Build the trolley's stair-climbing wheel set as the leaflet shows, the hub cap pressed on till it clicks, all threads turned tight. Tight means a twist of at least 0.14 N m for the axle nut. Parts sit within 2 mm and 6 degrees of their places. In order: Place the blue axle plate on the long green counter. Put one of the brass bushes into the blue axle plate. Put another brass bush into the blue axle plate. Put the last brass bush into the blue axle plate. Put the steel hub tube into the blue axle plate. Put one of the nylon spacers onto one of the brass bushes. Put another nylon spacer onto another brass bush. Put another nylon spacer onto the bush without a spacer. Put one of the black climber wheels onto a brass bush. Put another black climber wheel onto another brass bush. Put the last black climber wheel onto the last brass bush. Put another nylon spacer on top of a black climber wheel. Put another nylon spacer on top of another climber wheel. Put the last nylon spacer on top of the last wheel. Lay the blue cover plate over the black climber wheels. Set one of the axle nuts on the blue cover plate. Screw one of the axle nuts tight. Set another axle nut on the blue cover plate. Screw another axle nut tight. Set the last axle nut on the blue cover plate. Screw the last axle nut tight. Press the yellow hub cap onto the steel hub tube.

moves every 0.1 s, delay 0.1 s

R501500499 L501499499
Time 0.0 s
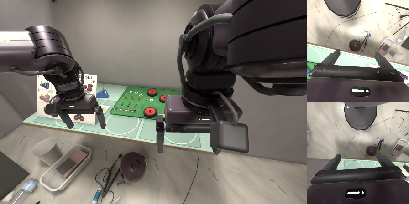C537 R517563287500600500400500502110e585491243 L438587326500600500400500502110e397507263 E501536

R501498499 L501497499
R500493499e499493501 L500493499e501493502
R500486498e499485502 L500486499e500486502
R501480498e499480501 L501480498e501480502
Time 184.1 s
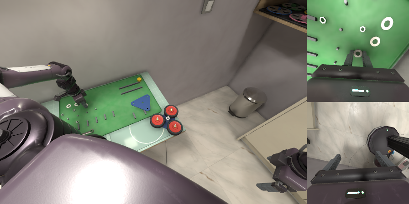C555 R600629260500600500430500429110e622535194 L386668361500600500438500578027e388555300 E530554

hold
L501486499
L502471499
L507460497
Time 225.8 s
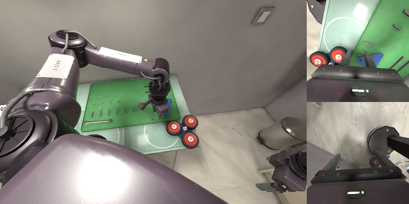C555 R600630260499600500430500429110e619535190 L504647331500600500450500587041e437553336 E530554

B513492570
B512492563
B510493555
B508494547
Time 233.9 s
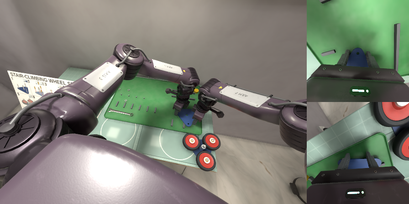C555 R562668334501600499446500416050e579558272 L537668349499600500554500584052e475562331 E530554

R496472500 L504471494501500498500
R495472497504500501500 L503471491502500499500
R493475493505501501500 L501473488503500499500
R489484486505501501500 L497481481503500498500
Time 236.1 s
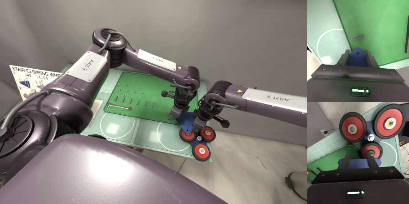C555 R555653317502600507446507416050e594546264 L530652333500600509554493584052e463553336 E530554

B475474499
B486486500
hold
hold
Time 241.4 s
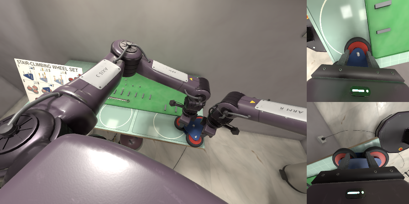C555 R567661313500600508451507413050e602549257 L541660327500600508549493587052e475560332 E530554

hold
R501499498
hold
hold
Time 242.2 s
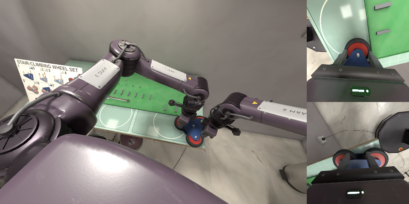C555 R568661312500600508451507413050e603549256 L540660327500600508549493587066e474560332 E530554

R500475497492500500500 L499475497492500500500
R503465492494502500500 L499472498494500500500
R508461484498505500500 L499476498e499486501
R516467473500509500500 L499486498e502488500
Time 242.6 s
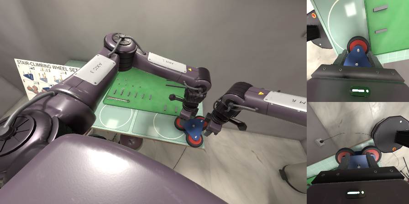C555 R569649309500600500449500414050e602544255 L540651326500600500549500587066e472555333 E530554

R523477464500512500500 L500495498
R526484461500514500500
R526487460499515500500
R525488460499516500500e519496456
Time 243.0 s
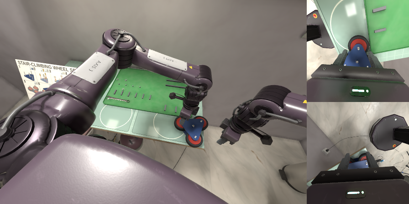C555 R579640294500600501434500425050e613538240 L540649327500600500549500587066e471552333 E530554

R524488459500516500500e515496454
R524487459500516500500e513498451
R525487460499515500500
R524489461499513500500
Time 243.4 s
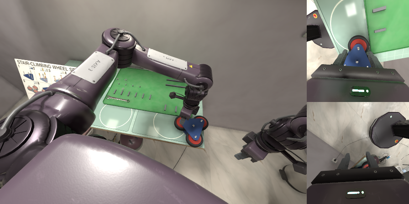C555 R590634276500600501417500444050e620536218 L540648327500600500549500587066e471552333 E530554

R522490464499511500500
R517492472499508500500
R511494481500505500500
R505496491
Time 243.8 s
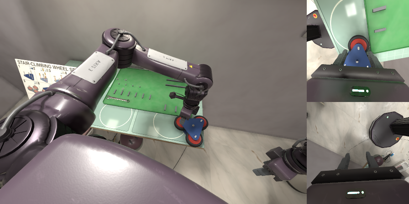C555 R599630263499600501410500457050e622539197 L540648327500600500549500587066e471552334 E530554

hold
hold
hold
hold
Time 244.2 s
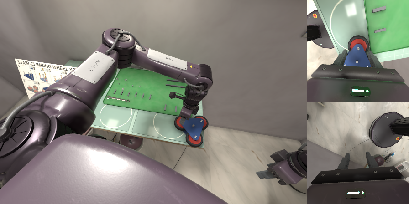C555 R600630261499600501409500458050e622540194 L540649327500600500549500587066e471552334 E530554

R498499499
hold
R498499500
hold
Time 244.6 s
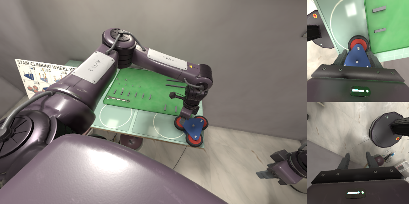C555 R600630261499600500409500458050e622540194 L540648327500600500549500587066e471552334 E530554

hold
hold
L488500507500502500500
L476500516500504500462
L466500523500506500500
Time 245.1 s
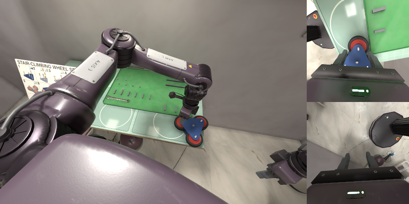C555 R600630261499600501409500458050e621540194 L538649328500600500550500587066e469552334 E530554

L460500527500508500500e467492505
L457500530500509500500
L458499530500510500500
L458500529500511500500
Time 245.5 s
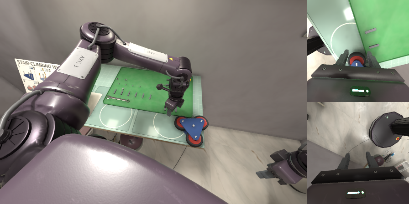C555 R600630261499600500409500458050e622540194 L522649340500600500560500580051e455549336 E530554

L457500529500512500500
L458500529500512500500
L457500529500512500500e474494495
Re500496505 L457500530500512500500e477494494
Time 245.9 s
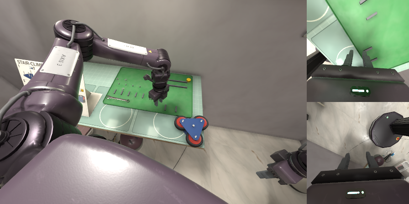C555 R600630261499600500409500458050e622540194 L504649353500600500573500568028e439547335 E530554

L458499530500513500500e480496495
L458500529500513500500
L458501529501512500500
L458500529501512500500
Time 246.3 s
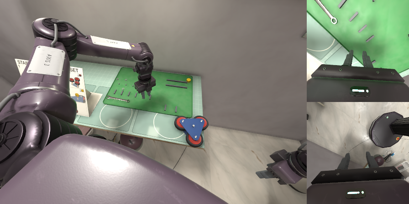C555 R600630261499600500409500458050e622540194 L485649367500600499585500553028e428546333 E530554

L458499529500512500500e489505496
L459499529500512500500e494506498
L458500529501512501500e497508499
L459500529501511500500e500507500
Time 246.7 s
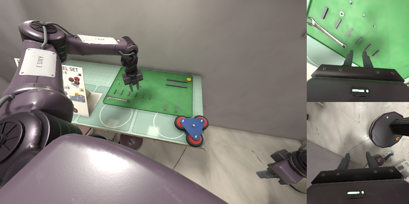C555 R600630261499600500409500458050e622540194 L466649381500600499593500536028e422547330 E530554

L459502528500510500500
L463505526501508500500
L469511521501507501500e512516506
L479515513500505501500e515517506
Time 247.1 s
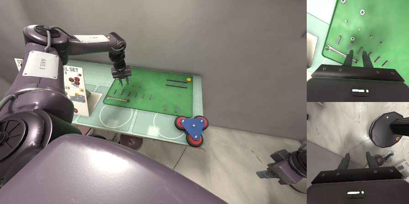C555 R600629261500600500409500458050e622540194 L449651394501600500598500522028e423549331 E530554

L489517506500503500500
L497509502
L499502499
hold
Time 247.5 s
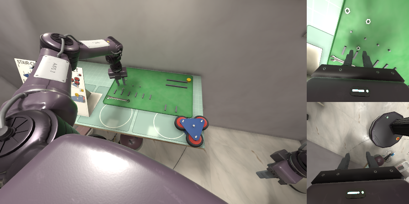C555 R600630261500600500409500458050e622540193 L443657398500600499599500516028e427555332 E530554

hold
hold
hold
L501498499
hold
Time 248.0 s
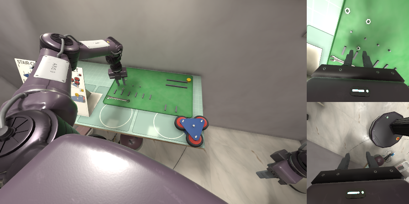C555 R600630261500600500409500458050e622540194 L443657398500600500599500516028e427555332 E530554

L501499498
hold
hold
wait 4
L500508498500501500500
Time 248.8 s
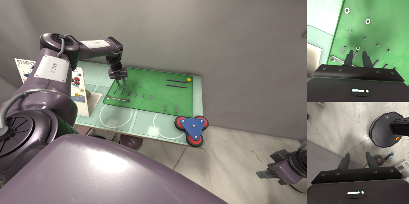C555 R600630261500600500409500458050e622540194 L443657398500600500599500516028e427555332 E530554

L500518498500502500500
L500521498500502500500
L500518498
L500513499
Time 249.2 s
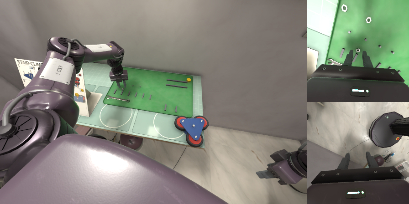C555 R600630261499600500409500458050e622540194 L443664398500600499599500514028e429559333 E530554

L500508499
L500504498
hold
hold
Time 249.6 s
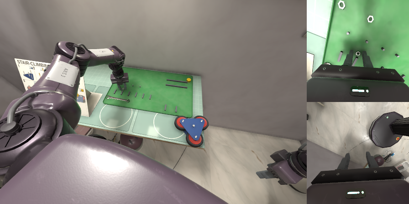C555 R600630261500600500409500458050e622540194 L443669398500600499599500514028e431562333 E530554

L500498499501500500472
hold
L500499498500500500500
L500499498
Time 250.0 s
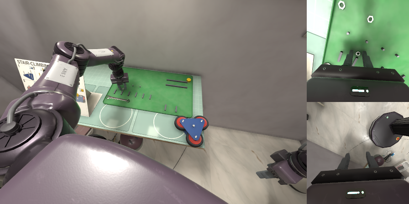C555 R600630261499600500409500458050e622540194 L443669398500600500599500514028e431561333 E530554

hold
hold
hold
hold
L500486499
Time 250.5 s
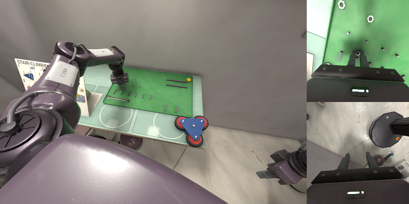C555 R600630261500600500409500458050e622540194 L443669398500600500599500514012e431561333 E530554

L500472498
L500462496
L500460492
L501470486
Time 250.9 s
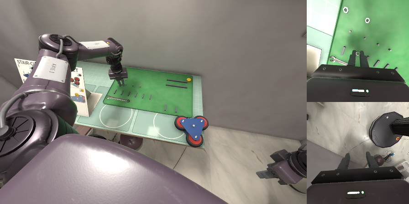C555 R600630261499600500409500458050e622540193 L443656397500600500599500514012e426555331 E530554

L501485483
L501494489
L500498496
hold
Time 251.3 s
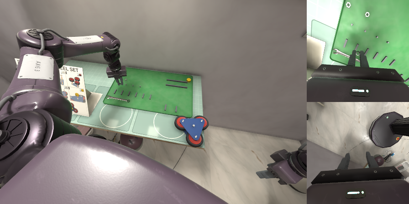C555 R601629261500600500409500458050e622540194 L444650393500600500599500514012e418550329 E530554

hold
B500500499
B500502492
B500506480
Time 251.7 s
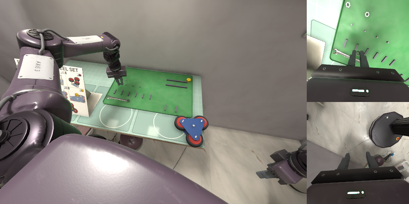C555 R600630261499600500409500458050e622540194 L443650392500600500599500514012e418550328 E530554

B500511466
B500515454
B501519444
B501521436
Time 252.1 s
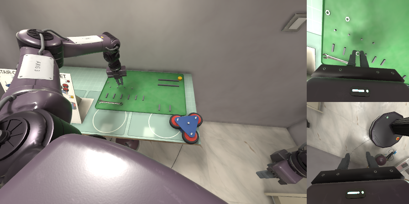C555 R600630261499600500409500458050e623540196 L443650392500600500599500514012e417550327 E530554

B502522431
B502523429
B501522430
B501521434
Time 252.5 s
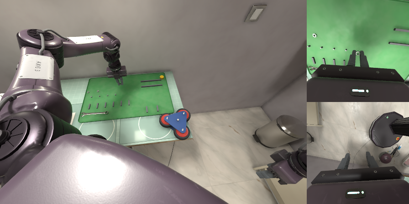C555 R600630261499600500409500458050e624540197 L444650392500600500599500514012e417550326 E530554

L500498498 B501519441
B501516450
B501512462
B500508475
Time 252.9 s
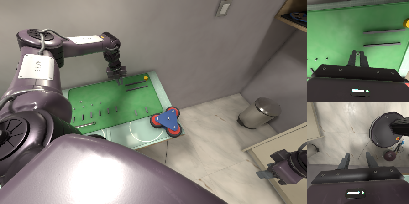C555 R601629261500600500409500458050e623540195 L444650392500600500599500514012e418550327 E530554

B500503488
hold
hold
hold
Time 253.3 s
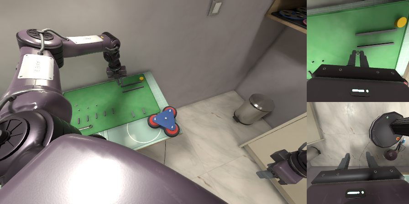C555 R600630261500600500409500458050e622540194 L443650392500600500599500514012e418550329 E530554

hold
L510499489500495500500
L522498479500488500500
L530496471500482500500
